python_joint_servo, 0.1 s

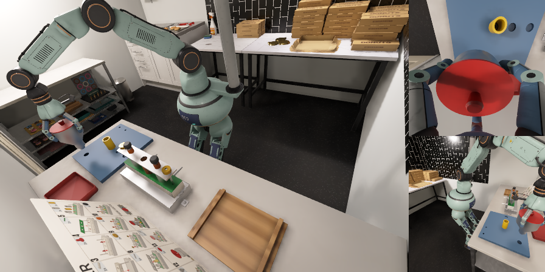R joints 27 37 73 4 63 -89, 524 -270 982, 0 0 -100, 49 87 0, 96, tips 0 -57 147, 45 26 146, -51 29 146. Torso joints 271. Base. Camera 633 653 1397, -54 -53 -65, -58 79 -17
arm.servo_j([0.473, 0.649, 1.268, 0.073, 1.103, -1.555])
arm.gripper.move(0.096)
arm.move_thumb(0.000, -0.057, 0.147)
arm.move_index(0.045, 0.026, 0.146)
arm.move_middle(-0.051, 0.029, 0.146)
torso.move(0.271)
base.move(0.000, 0.000, 0.000)

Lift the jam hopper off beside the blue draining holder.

arm.servo_j([0.504, 0.707, 1.244, 0.075, 1.068, -1.588])
arm.gripper.move(0.081)
arm.move_thumb(0.000, -0.027, 0.143)
arm.move_index(0.009, 0.005, 0.135)
arm.move_middle(-0.013, 0.007, 0.138)
